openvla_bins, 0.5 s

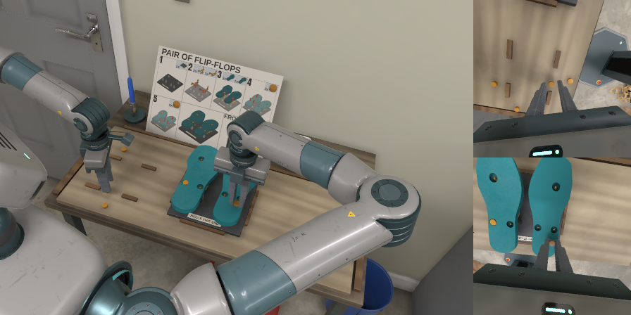R 1 116 1061, -8 68 73, 95 28 -16, 15. L -375 74 1144, -8 68 73, 5 74 -68, 29. Base. Camera 978, 9 -68 -73

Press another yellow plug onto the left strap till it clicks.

64 92 150 128 128 128 0 127 129 129 128 128 128 59 128 128 128
